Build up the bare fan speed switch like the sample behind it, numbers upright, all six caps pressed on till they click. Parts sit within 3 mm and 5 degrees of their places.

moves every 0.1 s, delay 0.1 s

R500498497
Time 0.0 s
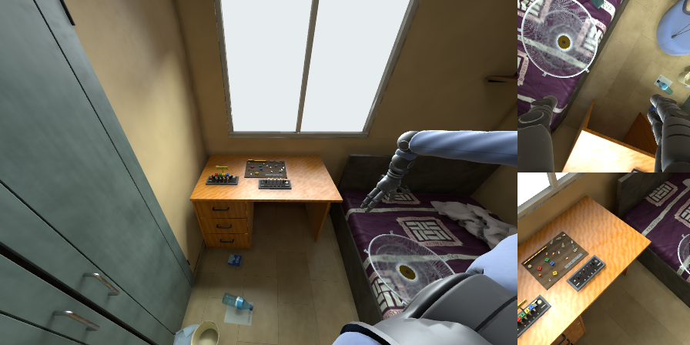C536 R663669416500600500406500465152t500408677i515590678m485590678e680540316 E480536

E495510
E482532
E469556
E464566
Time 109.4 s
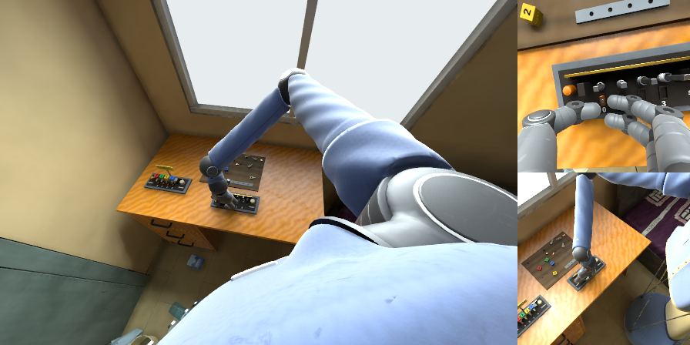C553 R457722364495598517592511463008t500484659i515515661m485513660e536578402 E470553

hold
R500497499
R500494499
R499493499
R499494498
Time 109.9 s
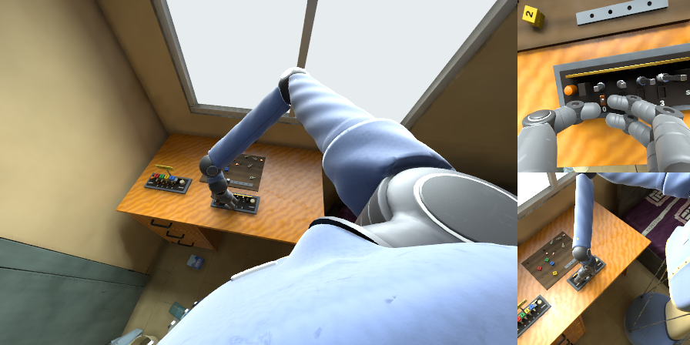C553 R457721364495598517592511463008t500484659i515515661m485514660e536578402 E470553

hold
R500498499
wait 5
R499499499
hold
R500499499
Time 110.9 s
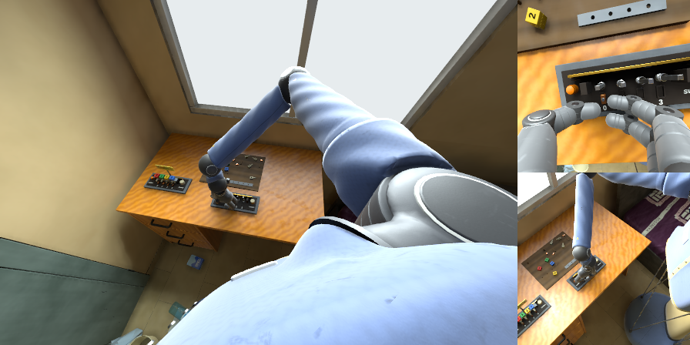C553 R457720364495598517592511463008t500484659i515515661m485514660e536577402 E470553

hold
R500498499
R500491499
R500483499
R500475502500502501500
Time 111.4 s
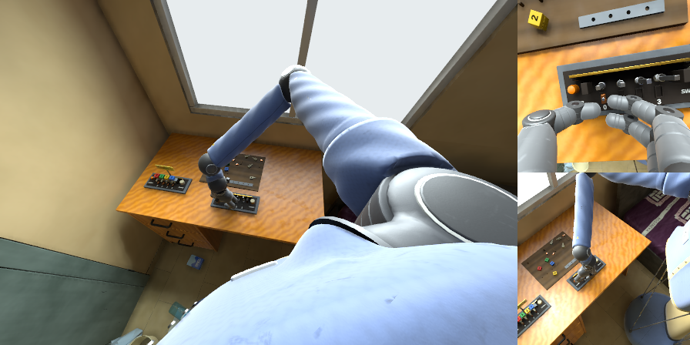C553 R457718364495598517592511463008t500484659i515515661m485514660e536576402 E470553

R500471507500504501500t500498500i500502499m500502500
R501476517498509501500e515482503
R503484529497515501500
R505492541496520502500
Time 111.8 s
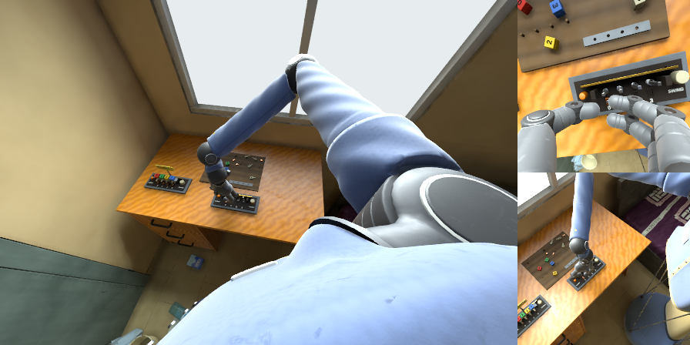C553 R458708370495599516588512453011t500482659i515516660m485516660e541569404 E470553

R505497548496523502500
R506501552496525502500
R506504552496525502500e523503500
R506506552496525502500
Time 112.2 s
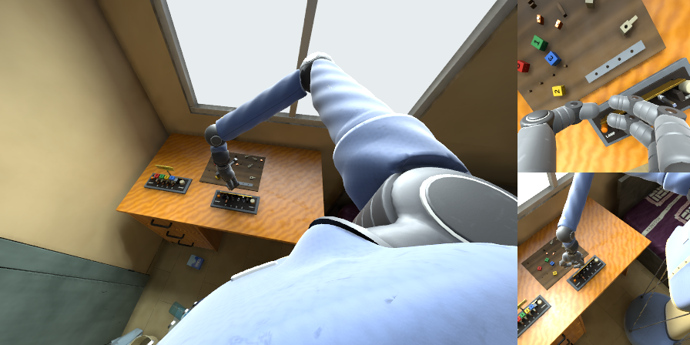C553 R460708392497599510565510425012t500482659i515517660m485516660e553568404 E470553

R505508552497525502500
R505509551497525501500
R506510551497526501500
R505510550497525501500e495512499
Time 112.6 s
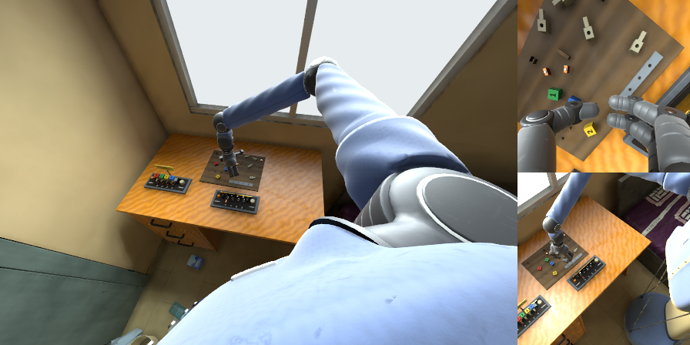C553 R463711415498600504531505405012t500482659i515517660m485516660e558571404 E470553

R506510547498522500500
R504507538499518500500
R503506527499514500500
R502504515500509500500
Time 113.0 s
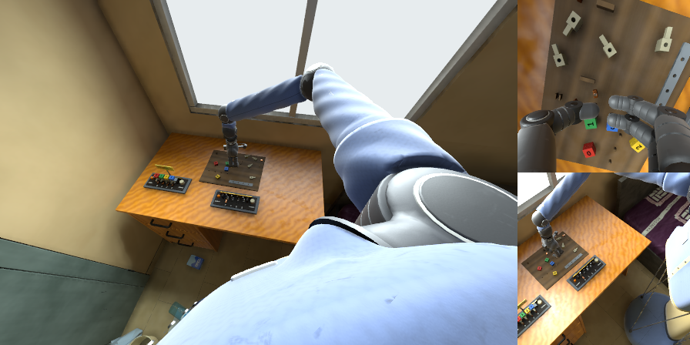C553 R465716434499600500500500400012t500482659i515517660m485516660e556575403 E470553

R500501507501504500500
hold
hold
R500498499
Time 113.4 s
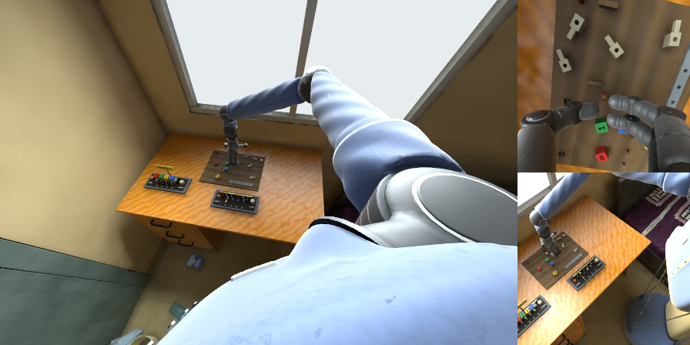C553 R466717437499600500494500400012t500482659i515517660m485516660e555577403 E470553

hold
hold
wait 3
R498502498500497499500
R497507497499495499500
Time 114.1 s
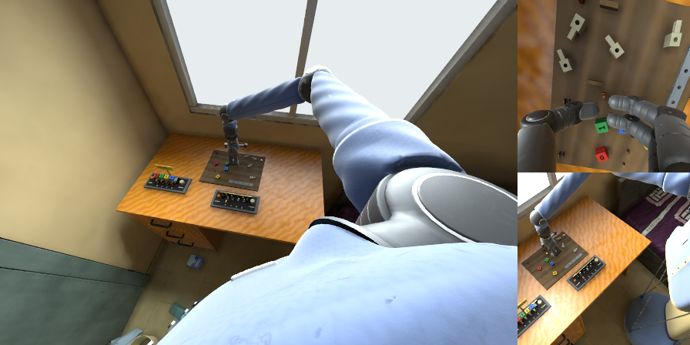C553 R466717438499600500494500400012t500482659i515517660m485516660e555577403 E470553

R496510496499495500500
R497512497500495500500
R499511497
R500509498
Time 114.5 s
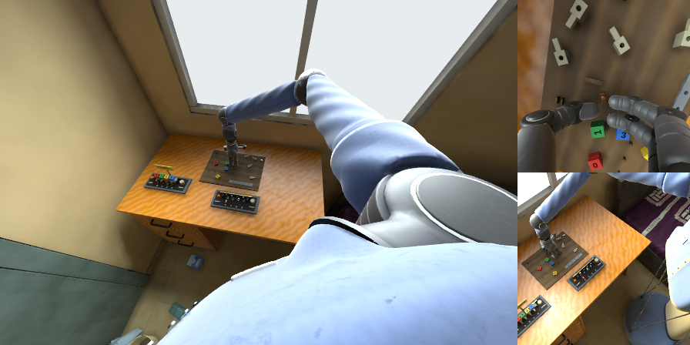C553 R464722437500600499502499400012t500482659i515517660m485516660e551579402 E470553

R500505498
R500502498
hold
hold
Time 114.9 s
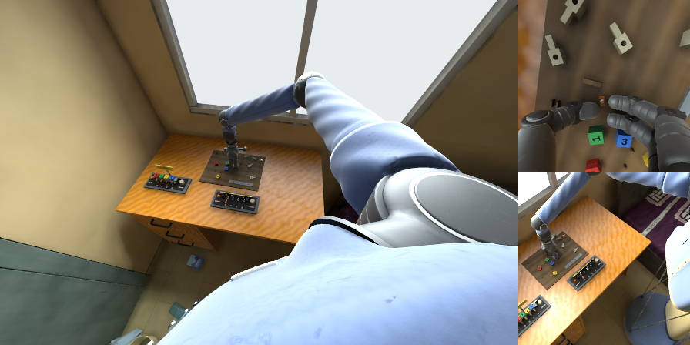C553 R465725437500600499502499400012t500482659i515517660m485516660e551581402 E470553

R499498499t500505500i500496500m500496500
Rt500506500m500495500
Ri500496500m500495500
Rt500504500i500495500m500495500
Rt500504500m500495500
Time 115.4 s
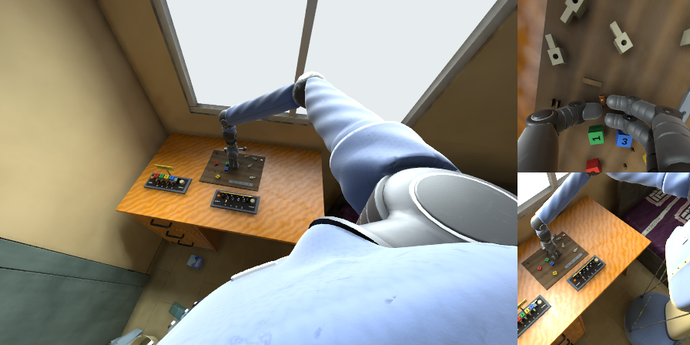C553 R464725437500600500502500400003t500487659i515513660m485512660e551581402 E470553

Rt500504500i500495500m500496500
Rt500500498i500499499m500500499
Rt500501498i500498498m500500499
hold
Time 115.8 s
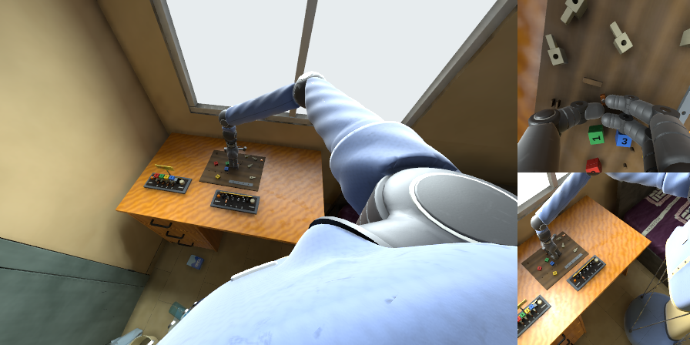C553 R464725437500600500502500400000t500489660i515512661m485508660e551581402 E470553

Rt500503499i500496499m500498500
hold
hold
Rt500503498i500496498
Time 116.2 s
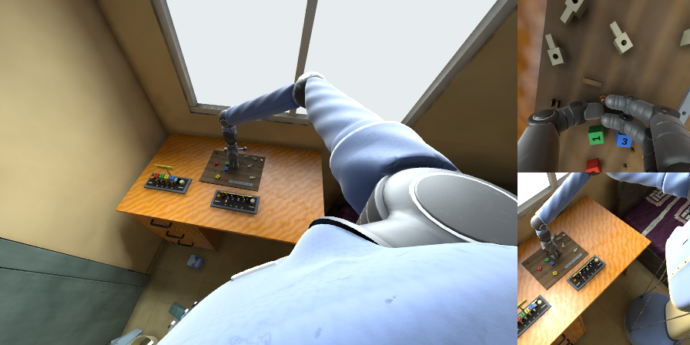C553 R464725437500600500502500400000t500488659i515511661m485507659e551581402 E470553

R500498499
R500497499
R500494498
R500491496500499500500
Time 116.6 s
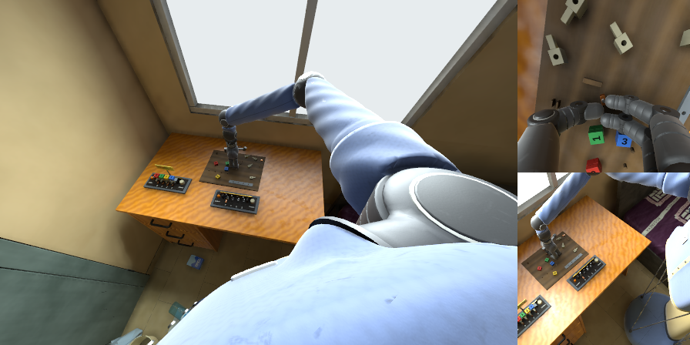C553 R464725437500600500502500400000t500488659i515511661m485506659e551581402 E470553

R500489491501497500500
R500487480502492501500
R500485468502486501500e511487502
R501484457503482501500
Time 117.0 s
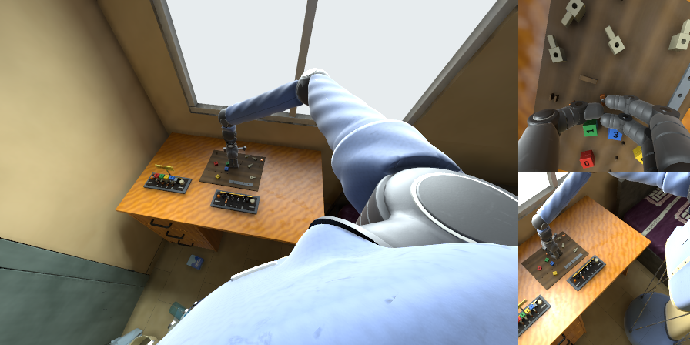C553 R464721432499600501508501400000t500488659i515511661m485506659e554578402 E470553

R499483449504478501500
R501484445504477500500
R500483446504477500500
R500485446504476500500e503490501
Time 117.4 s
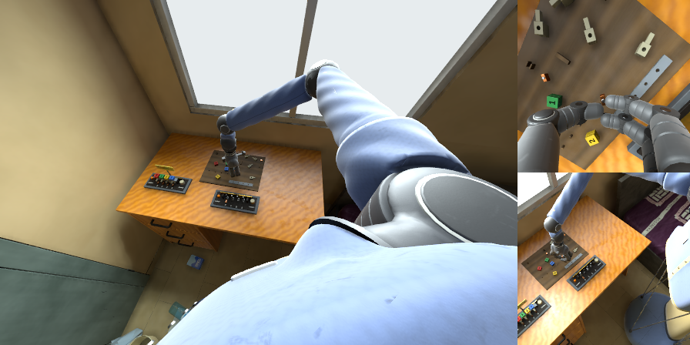C553 R465714412496600507539508408000t500488659i515511661m485506659e560572403 E470553

R501487445504476499500e496491501
R500487446504477499500e493492501
R500489446504477499500e489496500
R500492447505478498500e485497502
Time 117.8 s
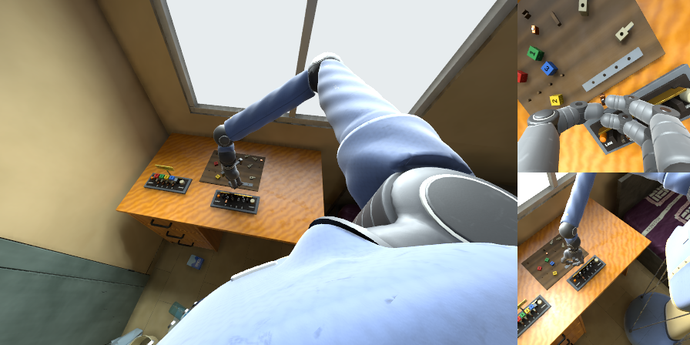C553 R465709388493599513569514429000t500488659i515511661m485506659e559568404 E470553

R500496451505479498500
R500500461504483498500
R500505470502488498500
R500512481501493499500
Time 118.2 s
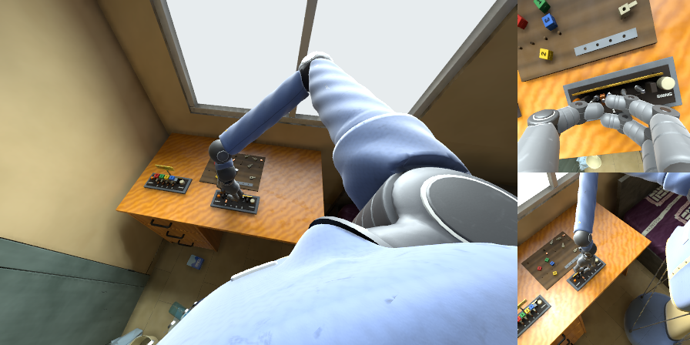C553 R465707368491598518588516455000t500488659i515511661m485506659e551568405 E470553

R500518490501496500500
R500520496
R500517498e500511498
R500512498
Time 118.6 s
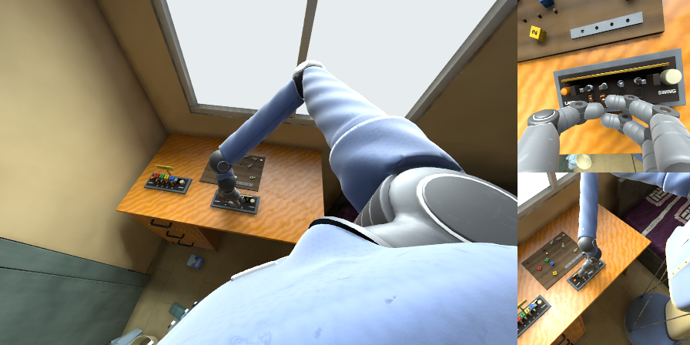C553 R465714363490598519591516462000t500488659i515511661m485506659e548574404 E470553

R499505499
R499501499
hold
R500499499
